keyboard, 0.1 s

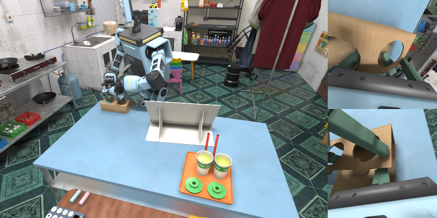R -431 768 1271, 9 64 -76, -99 15 1, 0. L -403 741 1251, -51 84 18, -83 -54 17, 105. Base. Camera 1627, 0 54 84, 100 0 0

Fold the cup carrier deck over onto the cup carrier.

R> d6 r6 w13 q1 j1
